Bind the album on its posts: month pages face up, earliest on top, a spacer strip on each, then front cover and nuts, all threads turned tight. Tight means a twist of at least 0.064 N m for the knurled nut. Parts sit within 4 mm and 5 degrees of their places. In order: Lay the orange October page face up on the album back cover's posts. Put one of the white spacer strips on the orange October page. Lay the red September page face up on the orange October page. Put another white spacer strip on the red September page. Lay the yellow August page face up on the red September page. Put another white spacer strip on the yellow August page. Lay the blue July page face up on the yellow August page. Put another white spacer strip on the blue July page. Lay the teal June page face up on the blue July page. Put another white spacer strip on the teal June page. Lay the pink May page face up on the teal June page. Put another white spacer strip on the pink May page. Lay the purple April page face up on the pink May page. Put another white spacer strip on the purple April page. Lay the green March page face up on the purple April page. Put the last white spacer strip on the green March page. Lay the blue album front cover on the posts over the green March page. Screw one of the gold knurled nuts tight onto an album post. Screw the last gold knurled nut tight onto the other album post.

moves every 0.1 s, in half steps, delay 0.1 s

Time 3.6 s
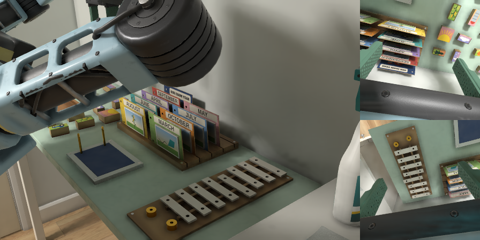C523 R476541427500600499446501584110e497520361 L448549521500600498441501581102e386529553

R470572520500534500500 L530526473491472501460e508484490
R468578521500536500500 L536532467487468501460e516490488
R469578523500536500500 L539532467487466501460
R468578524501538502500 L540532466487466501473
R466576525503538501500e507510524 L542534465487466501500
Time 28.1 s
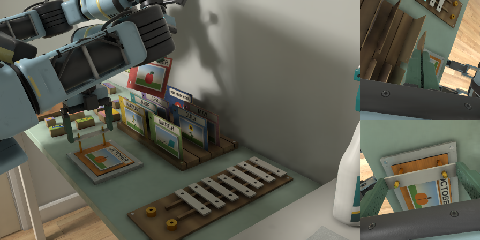C523 R435612490500600500581500558103e483535433 L487563498512580442435462434001e407540541

R500546500503500501500
R500540500e497514507
R500526500e498506504
R500512500e498506504
hold
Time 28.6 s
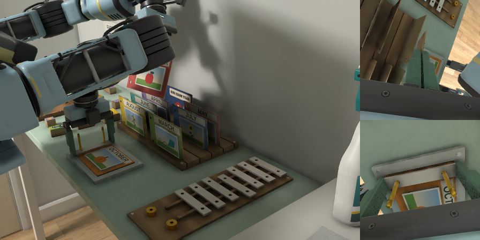C523 R435621490500600501581500558103e483539434 L487563498512580442435462434001e407540541

hold
hold
R500502500500500500510
hold
hold
hold
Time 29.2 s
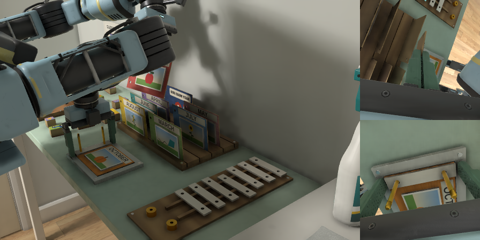C523 R435621490500600500581500558110e483540434 L487563498512580442435462434001e407540541

R500494500
R500482500
R500462500
R500440500
R503424501502498492500 L495502496498502501500
R507416500505496481500 L488504491491502505500
